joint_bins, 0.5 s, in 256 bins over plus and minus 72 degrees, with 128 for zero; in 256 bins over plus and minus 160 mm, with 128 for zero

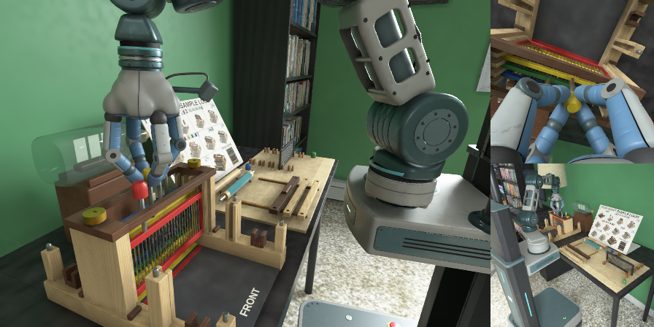R joints -73 53 25 80 -1 73 -35, 520 307 220, 3 2 -100, 56 83 3, 15, tips 0 -17 156, 17 0 157, 0 17 157, -17 0 156. Torso joints 509. Base. Camera 268 679 388, 23 -92 -33, -97 -25 2

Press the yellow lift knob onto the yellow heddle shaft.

128 128 128 129 128 127 128 0 128 129 127 127 128 126 128 126 126 129 128 126 128 128 128 128
